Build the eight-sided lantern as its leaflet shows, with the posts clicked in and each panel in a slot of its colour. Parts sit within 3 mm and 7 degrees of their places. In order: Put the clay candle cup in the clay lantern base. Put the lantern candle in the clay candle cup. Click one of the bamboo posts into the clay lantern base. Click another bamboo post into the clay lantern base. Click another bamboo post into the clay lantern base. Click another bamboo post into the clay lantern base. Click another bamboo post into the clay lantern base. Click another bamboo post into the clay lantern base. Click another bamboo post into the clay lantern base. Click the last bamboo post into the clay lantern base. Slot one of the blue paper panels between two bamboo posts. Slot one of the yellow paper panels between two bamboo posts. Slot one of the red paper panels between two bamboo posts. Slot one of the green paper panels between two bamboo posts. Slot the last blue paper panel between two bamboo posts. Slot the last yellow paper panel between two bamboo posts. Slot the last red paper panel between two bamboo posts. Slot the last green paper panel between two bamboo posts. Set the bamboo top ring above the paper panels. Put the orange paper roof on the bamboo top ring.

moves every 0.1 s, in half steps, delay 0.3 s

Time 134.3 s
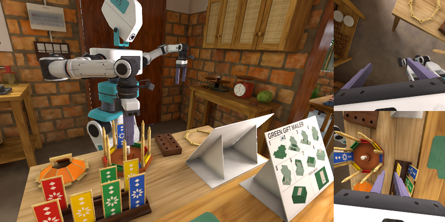C520 R473584379500600502542501409033e403522408 L532562591500600500456500410128e492501654

R505522484e509502503
R502512493497502499500e502500499
hold
hold
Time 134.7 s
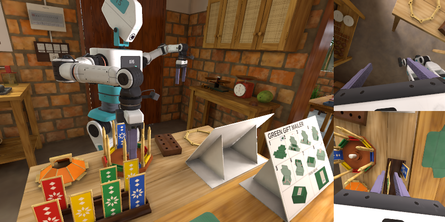C520 R475589373499600501542501409033e409523409 L532562591500600500456500410128e492501654

hold
hold
R500516500
R500536500
R500552500500498500500
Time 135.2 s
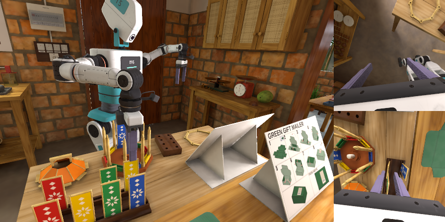C520 R475589373500600500541500409033e409523409 L532562591500600500456500410128e492501654

R500560500
R498564501
R498564501
R500562500
